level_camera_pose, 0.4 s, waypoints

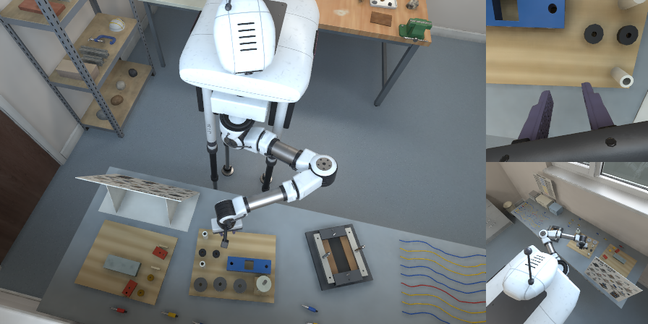R -28 1160 325, 1 100 -3, -98 1 -18, 38. Base. Camera 1284, 3 87 49, 100 -3 0
R493790331501600497402501482038 B500500500

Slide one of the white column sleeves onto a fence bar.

R468792333500600501402500482038
